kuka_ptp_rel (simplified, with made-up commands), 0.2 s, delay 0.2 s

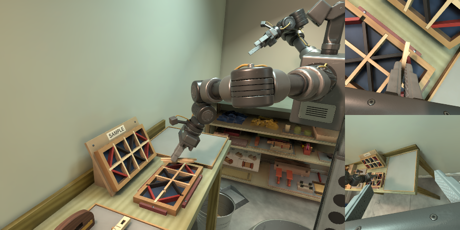R joints 127 43 -59 143 -73 11 14, 392 -108 452, 56 60 -58, 42 -80 -42, 110. L joints 112 76 -125 120 -69 -30 -14, 458 540 72, 39 27 -88, 58 -82 0, 7. Torso joints 727. Camera 32 1214 509, 52 -79 -32, -83 -55 2

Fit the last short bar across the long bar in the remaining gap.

R: PTP_REL {A1 0.06, A2 -0.12, A3 -0.02, A4 -0.02, A5 -0.03, A6 -0.02, A7 0.08}
L: PTP_REL {A1 -0.02, A2 5.79, A3 2.01, A4 -6.87, A5 3.87, A6 7.00, A7 -19.49}
L: GRIP(0.0)
